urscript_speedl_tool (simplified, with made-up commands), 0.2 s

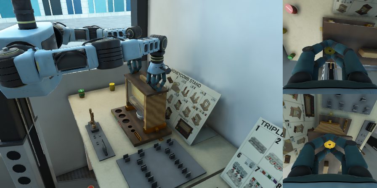R 71 434 863, 0 100 0, -82 0 -58, 0, tips 20 -3 130, 19 4 130, -19 3 130, -19 -2 130. L -41 435 1087, 0 100 0, 53 0 -85, 0, tips 20 -1 129, 19 -7 131, -19 -1 129, -19 6 131. Base. Camera 717, 0 48 88, 100 0 0

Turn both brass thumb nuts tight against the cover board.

right: speedl(in_tool([0.000, 0.000, 0.000, -0.01, -0.01, 2.08]), a=5)
right: rq_move(255)
right: set_thumb([0.000, 0.000, 0.000])
right: set_index([0.000, 0.000, 0.000])
right: set_middle([0.000, 0.000, 0.000])
right: set_ring([0.000, 0.000, 0.000])
left: speedl(in_tool([-0.001, -0.002, 0.000, 0.00, -0.01, 2.11]), a=5)
left: rq_move(255)
left: set_thumb([0.000, 0.000, 0.000])
left: set_index([0.000, 0.000, 0.000])
left: set_middle([0.000, 0.000, 0.000])
left: set_ring([0.000, 0.000, 0.000])
set_base([0.000, 0.000, 0.00])
